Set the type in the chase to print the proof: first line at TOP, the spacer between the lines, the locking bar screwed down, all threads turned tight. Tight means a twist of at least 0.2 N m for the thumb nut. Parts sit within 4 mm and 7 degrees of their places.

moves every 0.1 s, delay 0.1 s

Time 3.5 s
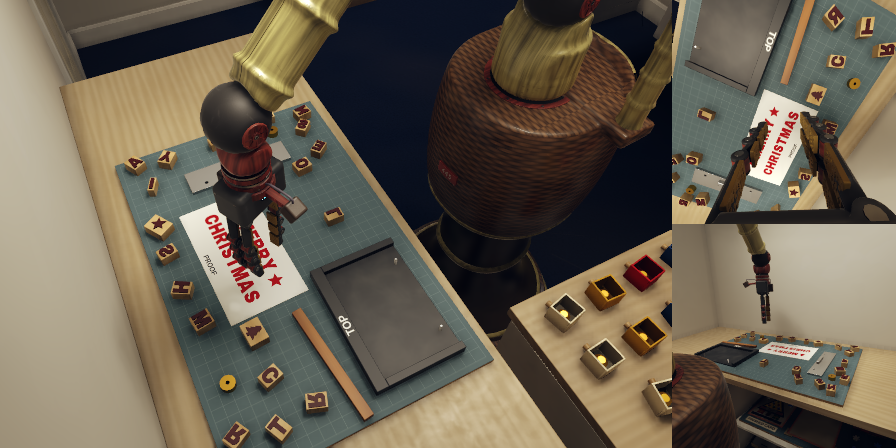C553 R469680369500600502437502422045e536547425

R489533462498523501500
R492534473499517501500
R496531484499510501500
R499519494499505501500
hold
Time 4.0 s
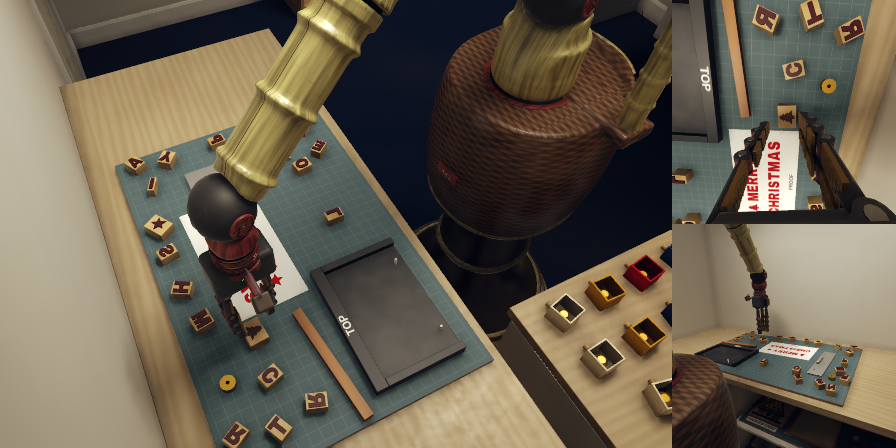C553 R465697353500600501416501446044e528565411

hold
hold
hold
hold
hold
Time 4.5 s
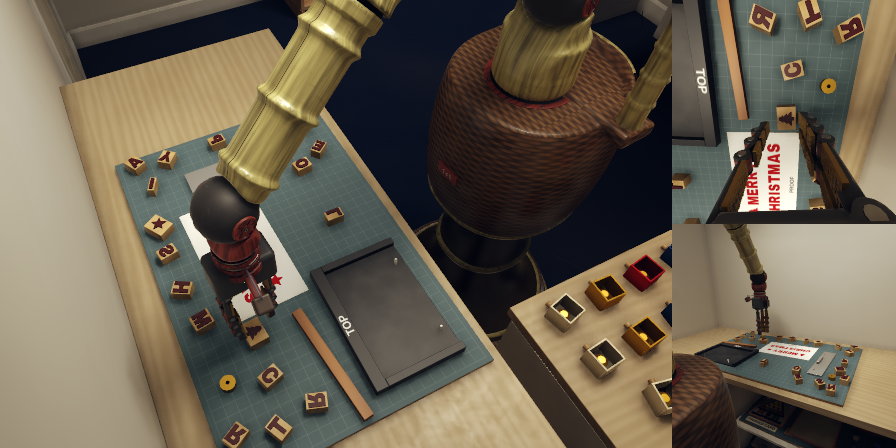C553 R465698353500600501415500447044e527566411

R500497502
hold
hold
hold
R499505501499500500500
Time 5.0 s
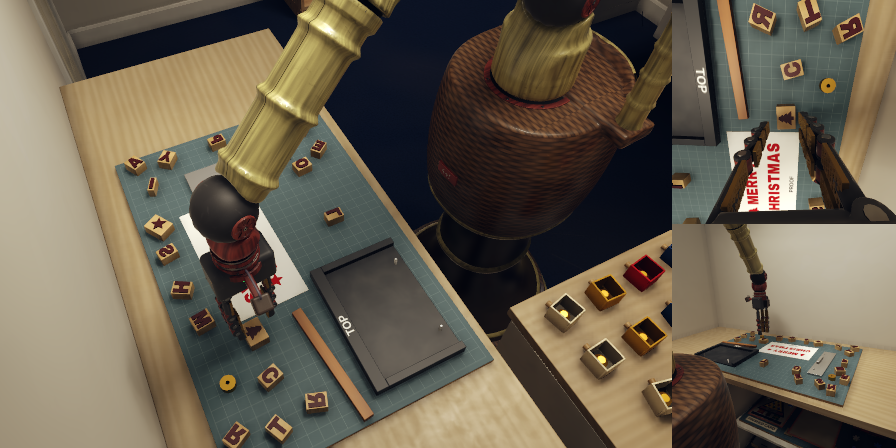C553 R465697353500600500415500447044e527565411

R498512500
R499516500
R500514500
R500511501
R500509501
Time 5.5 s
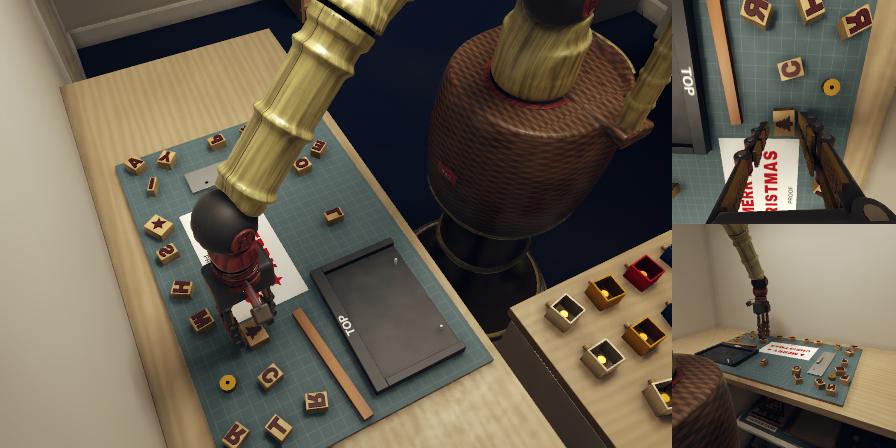C553 R464705352500600500415500447044e525570409

R501507502
R501504502
hold
hold
R500498501500500500486
hold
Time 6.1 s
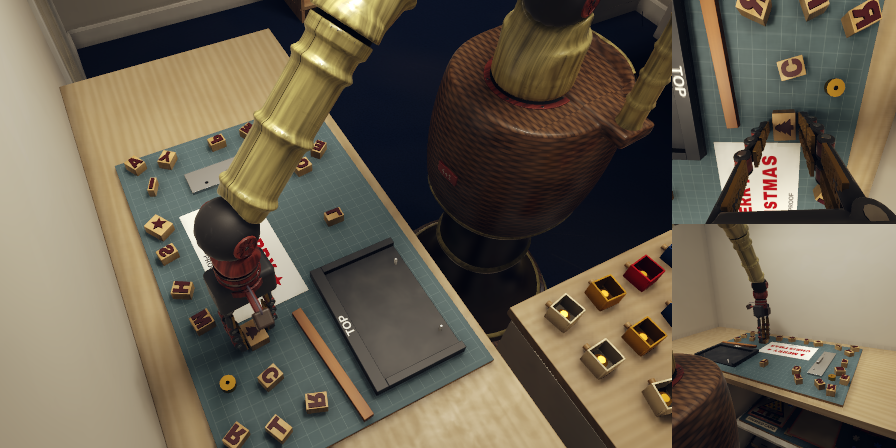C553 R464708353500600500415500447044e524572409

hold
R501498501
hold
hold
hold
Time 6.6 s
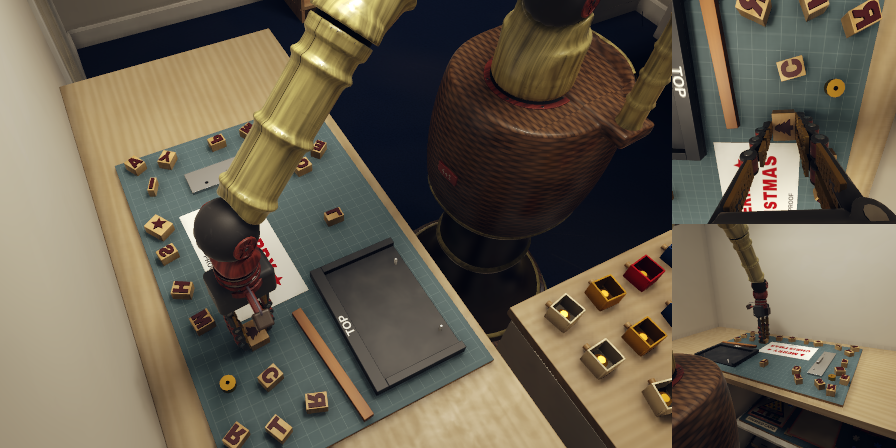C553 R464708352500600500415500447033e524572408

R500498502499500500495
hold
hold
R501498501
hold
hold
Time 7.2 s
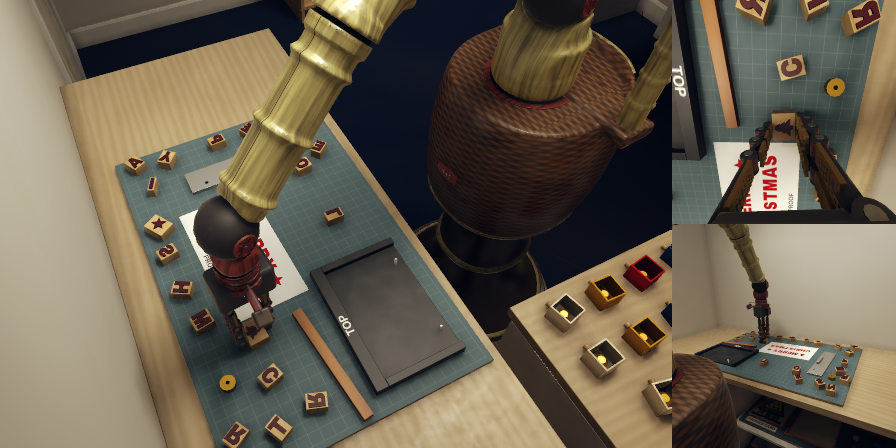C553 R464708353500600499415499447033e524572409

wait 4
R501497501
hold
hold
hold
R500492502
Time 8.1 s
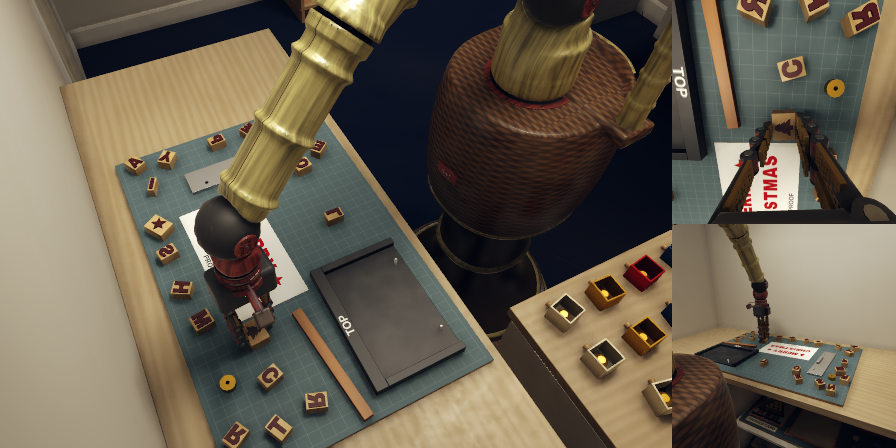C553 R464708352500600499415499447033e524571409

R500485502
R500479501
R501479502
R503482502501495499500
R505487505501488499500
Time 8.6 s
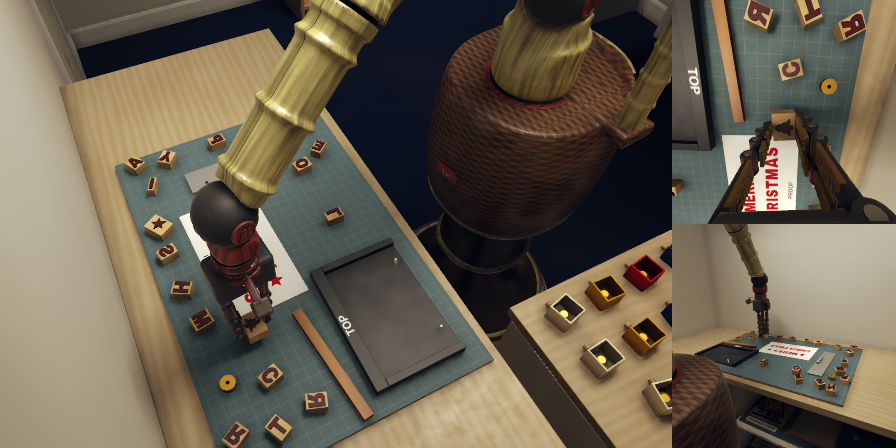C553 R464700353500600499416499446033e526567410

R510492508500477500500
R514493511499466500500
R519493514500457500500
R521494516500451500500
R522495517500448499500
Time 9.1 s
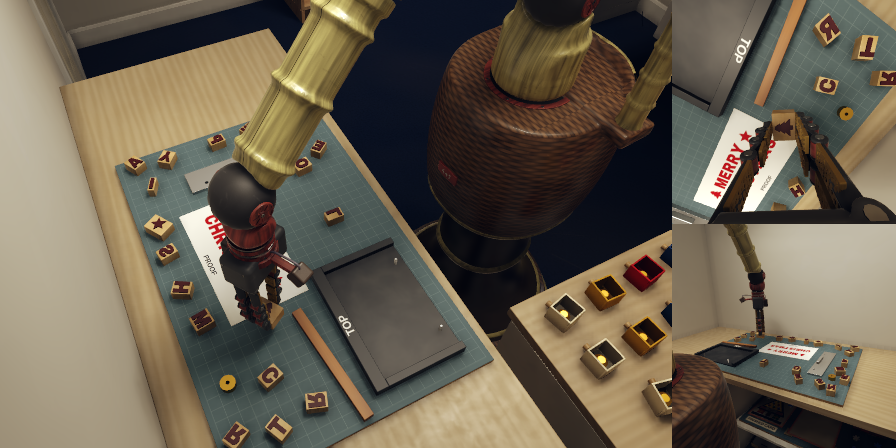C553 R470697357500600499450499413033e530561413

R521495517500448499500
R521496517501448499500
R522497516500448500500
R522498516500448500500
R522498516500448500500
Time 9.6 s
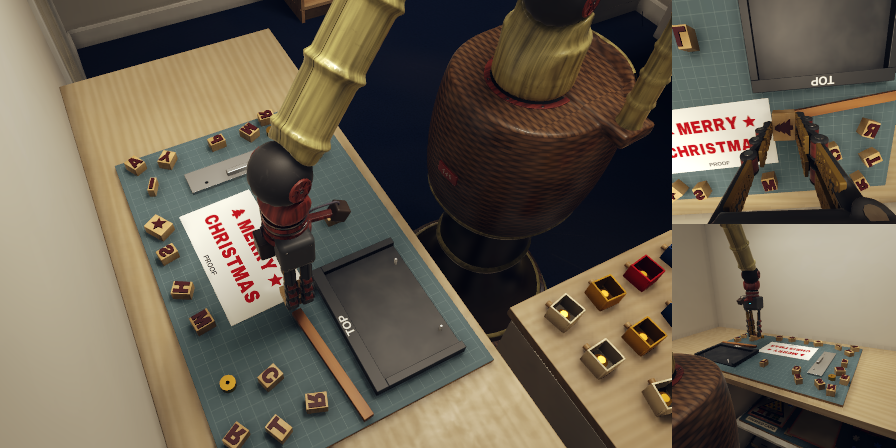C553 R482696366500600500550500413033e536553418

R522498516500448499500
R522500517500447499500
R521500516500447500500
R521500516500449500500
R519501515500453499500
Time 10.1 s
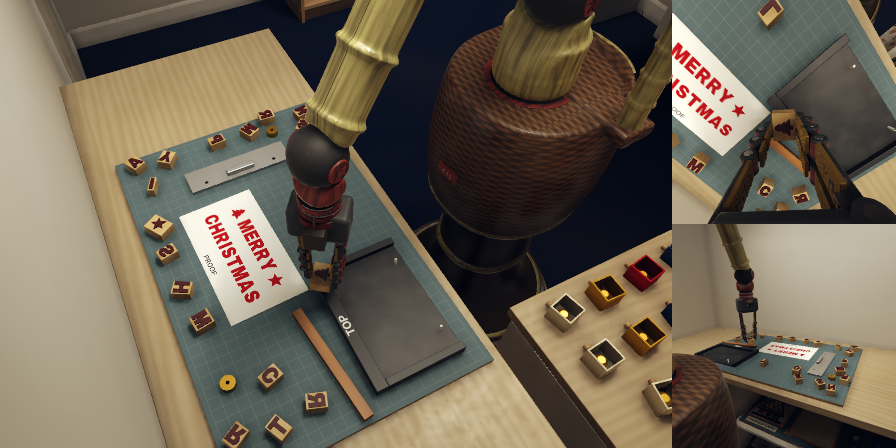C553 R494696374500600500600500491033e542548422

R517502513500460499500
R512504510500471500500
R507504506500482500500
R503502504500491500500
R501500502
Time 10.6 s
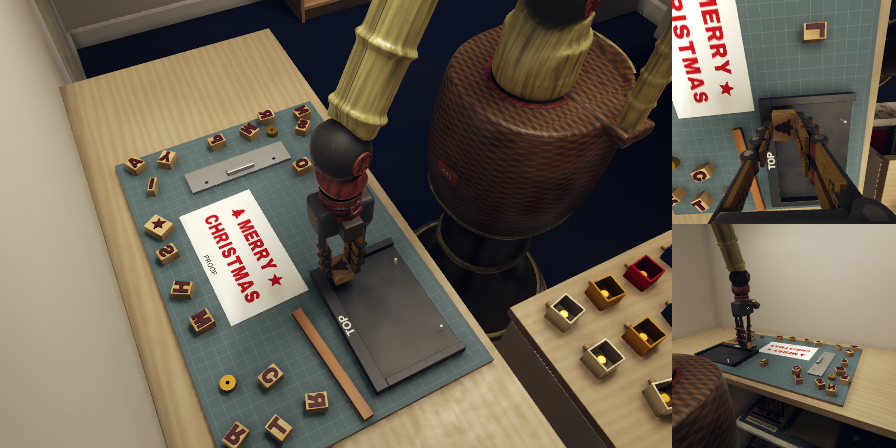C553 R500698378500600500589500545033e545546424

hold
hold
R500500500
R500502500499501500500
R500506500
R501508502
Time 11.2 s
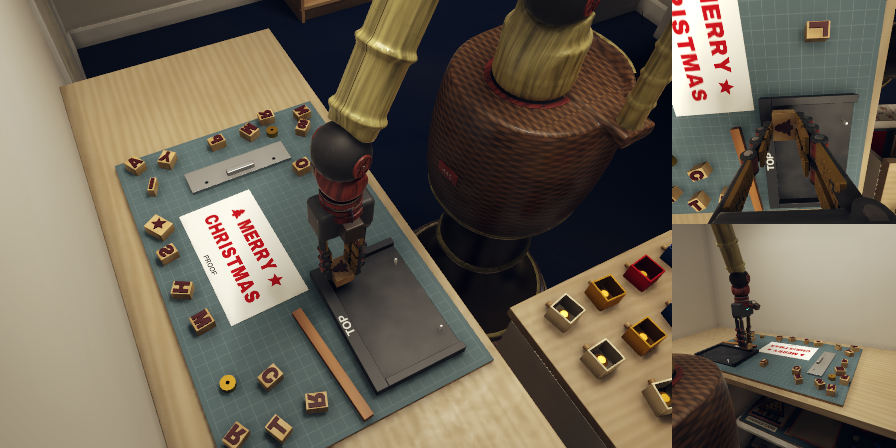C553 R500700378500600500589500545033e545546423

R501510502
R500510502
R499507501
R499503502
R498501502500500501500
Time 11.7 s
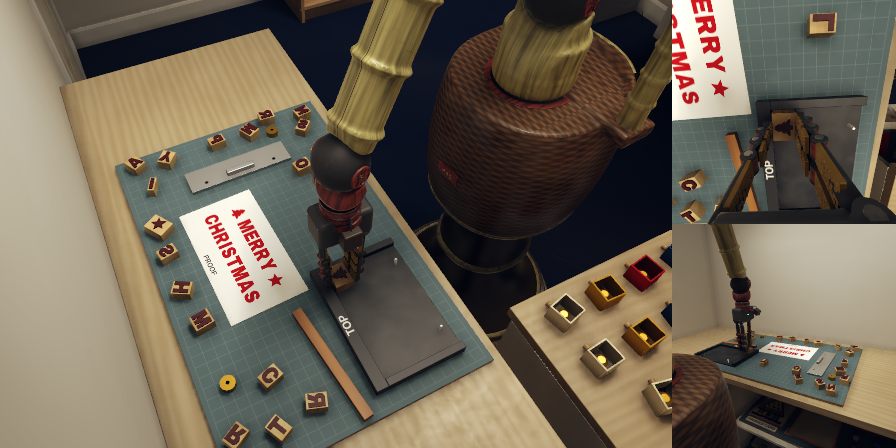C553 R500705378500600500589500545033e542550421

R498500502500500501510
R499499502500500500507
hold
hold
hold
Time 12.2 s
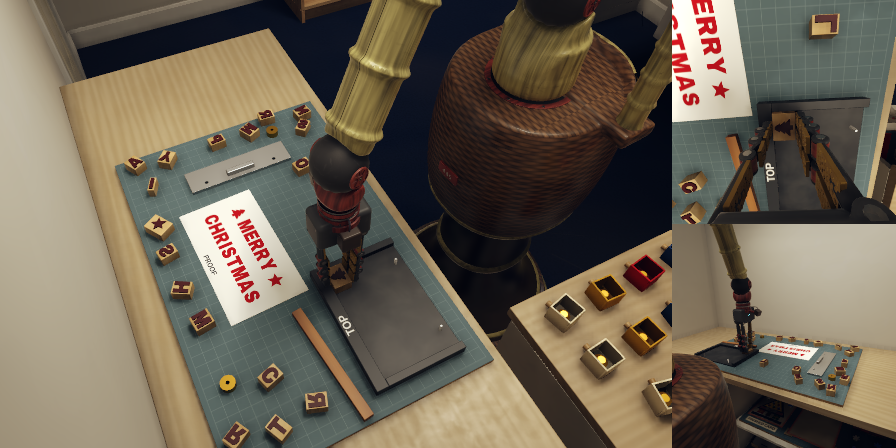C553 R499706379500600500589500545038e542550421

hold
hold
hold
R500491501
R499485501500501500504
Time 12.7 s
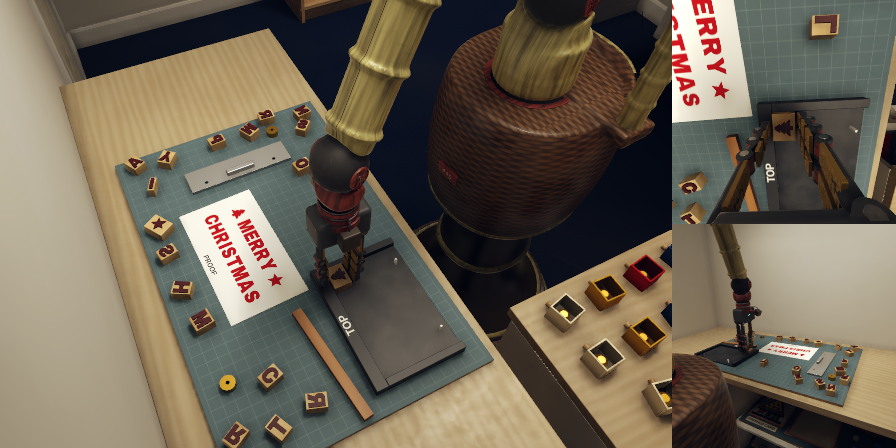C553 R499705379500600500589500545040e542550421

R496484500500505500500
R493487499500511500500
R485490495500523500500
R478493493500534500500
R471494491500542500500
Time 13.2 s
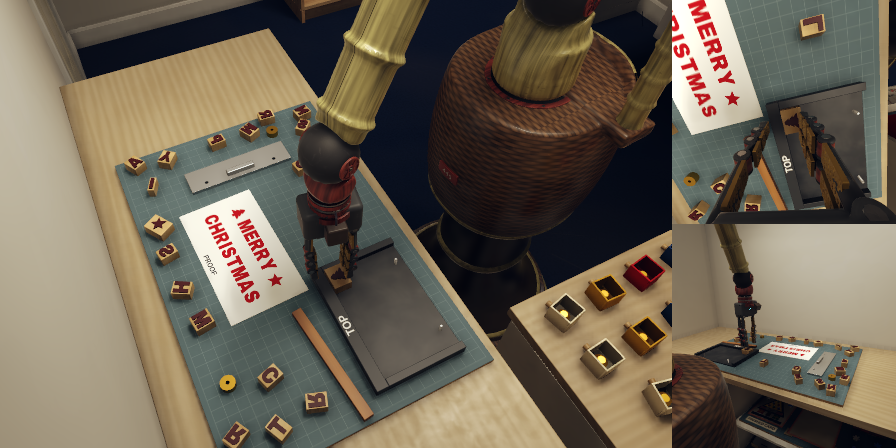C553 R494699377500600500598500522044e542548423

R468495490500548500500
R466495489500551500500
R466496489500551501500
R466497489500551501500
R467498490500551500500
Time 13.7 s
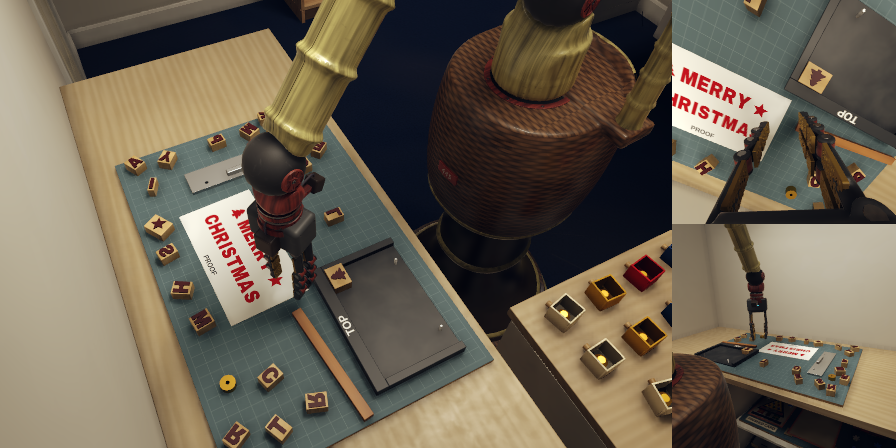C553 R479698371500600500584500446044e534554420

R467498490500551500500
R467499490500551501500
R467500489500551501500
R467501489500551501500
R466502489500551501500
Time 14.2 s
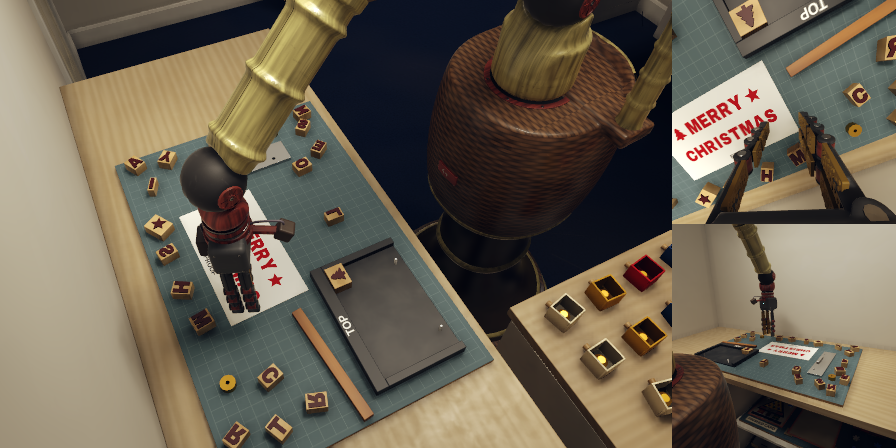C553 R459698364501600501497501400044e525564417

R467503490499550501500
R470503491499546501500
R475504493500540501500
R482506495500528501500
R490508497499517501500
